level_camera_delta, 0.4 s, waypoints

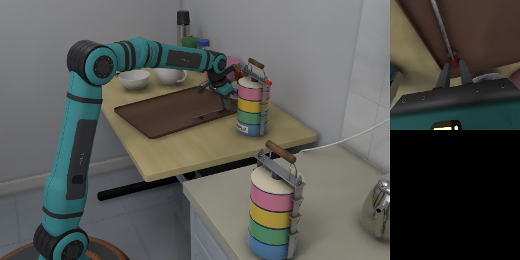R 125 735 1670, 25 93 26, -57 -7 82, 22. Base. Camera 753, 0 45 89, 100 1 0

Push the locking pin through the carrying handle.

R503508502500501500500 B500500500
